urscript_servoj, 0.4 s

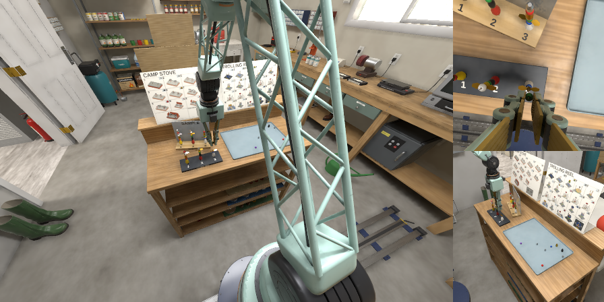R joints -2 32 114 0 34 3, 712 27 1006, 0 0 -100, 0 -100 0, 12. Torso joints 150. Camera 57 182 1583, 67 -25 -70, -34 -94 0
servoj([-0.0411, 0.5529, 1.9872, -0.0050, 0.6019, 0.0482])
rq_move(237)
set_torso([0.150])

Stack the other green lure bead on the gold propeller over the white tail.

servoj([-0.0375, 0.6181, 2.0104, 0.0078, 0.5121, 0.0337])
rq_move(215)
